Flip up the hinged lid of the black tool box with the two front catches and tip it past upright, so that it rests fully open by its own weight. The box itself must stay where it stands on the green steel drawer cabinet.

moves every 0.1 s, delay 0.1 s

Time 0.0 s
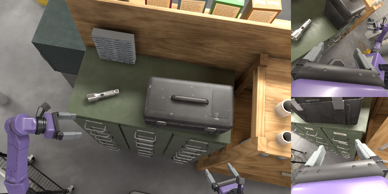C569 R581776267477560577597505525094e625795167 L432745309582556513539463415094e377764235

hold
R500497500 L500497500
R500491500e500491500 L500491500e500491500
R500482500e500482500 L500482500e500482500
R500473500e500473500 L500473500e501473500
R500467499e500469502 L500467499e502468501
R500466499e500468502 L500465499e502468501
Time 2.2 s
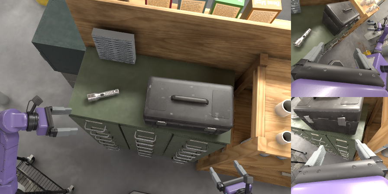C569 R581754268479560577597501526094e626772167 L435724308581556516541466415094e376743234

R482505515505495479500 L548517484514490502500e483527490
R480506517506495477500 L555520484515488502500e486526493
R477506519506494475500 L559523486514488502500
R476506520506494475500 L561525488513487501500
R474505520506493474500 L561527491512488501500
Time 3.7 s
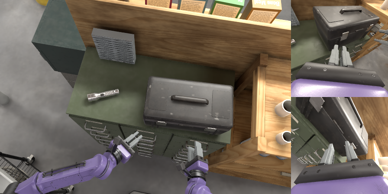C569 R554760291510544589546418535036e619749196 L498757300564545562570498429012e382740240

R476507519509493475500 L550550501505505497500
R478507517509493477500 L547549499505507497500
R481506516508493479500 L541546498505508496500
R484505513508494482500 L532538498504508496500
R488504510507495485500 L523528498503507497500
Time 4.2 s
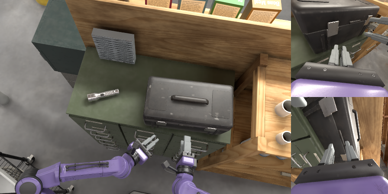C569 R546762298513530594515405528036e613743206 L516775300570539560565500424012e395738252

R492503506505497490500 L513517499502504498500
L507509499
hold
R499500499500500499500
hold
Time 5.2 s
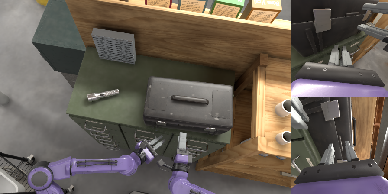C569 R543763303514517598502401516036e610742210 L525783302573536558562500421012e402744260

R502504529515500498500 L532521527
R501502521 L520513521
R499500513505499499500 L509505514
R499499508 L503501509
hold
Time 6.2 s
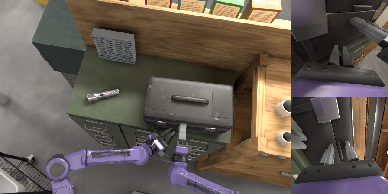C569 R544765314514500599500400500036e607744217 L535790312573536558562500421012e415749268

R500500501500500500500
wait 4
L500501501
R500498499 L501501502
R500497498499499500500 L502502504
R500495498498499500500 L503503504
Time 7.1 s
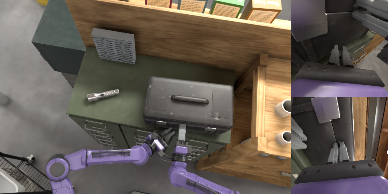C569 R544765314514501599500400501008e607744217 L535790312573536558562500421012e415749268

R500492498497499500500 L503504504
R500488498496499500500 L503505504
R499484498495499500500 L502505504
R498480498494499500500 L501505503
R497479498493499501500
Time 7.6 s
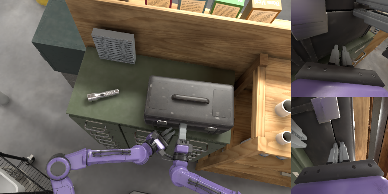C569 R545764314514506599501400506008e607744216 L536790313574535558561500421011e415750268

R497482499491499501500 L500503501
R498481500491499501500 L500502500
R498485500
hold
hold
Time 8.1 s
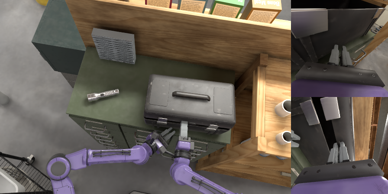C569 R545757315513517598502401517008e607740214 L536791313573536558562500421012e415750268

hold
hold
hold
R498487501495500500500 L499497499
R499477505488501501500 L498495497
R500465509482501502500 L493493492
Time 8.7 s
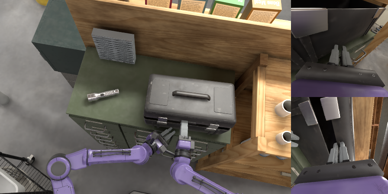C569 R545756315513519597503402519008e606740214 L536791313573536558562500421012e415750268

R500459513478500502516 L486491486500500500540
R501455518477500503500e475480510 L478489479500500500540
R501454522477499503500 L472486472500500500540
R501453526482499503500 L467484466500500500540
R501454529488499502500 L464483463500500500525
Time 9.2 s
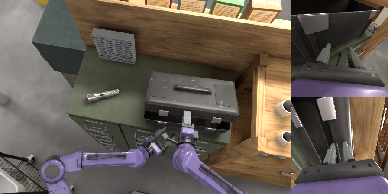C569 R546742320513544589506410544024e599733216 L530788308573536558562500421069e409747265

R502455532 L464483463
R503457535500500500500 L466484466
R505459539505500499500 L472487471
R506462543509500499500 L479490477
R507464549511500498500 L487494486
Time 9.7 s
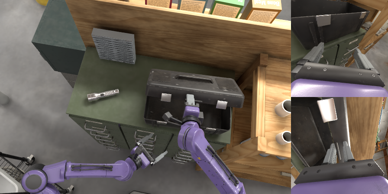C569 R547725333512553584507415553024e586728223 L517781295573536558562500421094e395745256

R508468553513500498500
R508473557515500498500
R507479556516500498500
R507486549515500498500
R505490538513500498540
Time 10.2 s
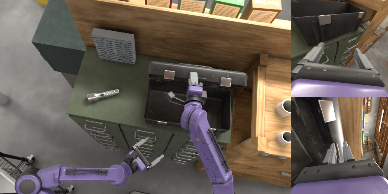C569 R549713352512539591505408539024e571731233 L514780291573536558562500421094e391744253

R503493514510501499540
R500493490506501499540
R497491464503500500535
R496490447
R494490438
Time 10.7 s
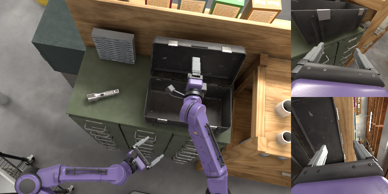C569 R550710357514528595504404528094e570732235 L514780292573536558562500421094e391744253

R493491438500500500500
R493493447
R495494459
R497497474
hold
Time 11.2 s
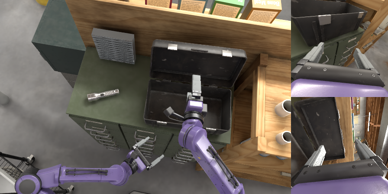C569 R547706336513527595503404527094e585726222 L514780291573536558562500421094e391744253

hold
hold
hold
hold
hold
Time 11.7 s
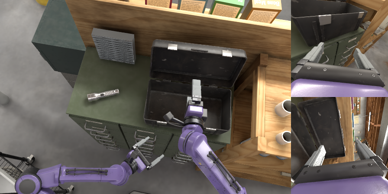C569 R547706333513528595504404528094e586725219 L514780291573536558562500421094e391744253

hold
hold
hold
hold
hold
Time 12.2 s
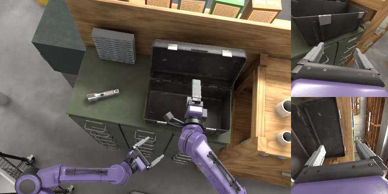C569 R547706333513528595504404528094e586725219 L514780291573536558562500421094e391744253

done
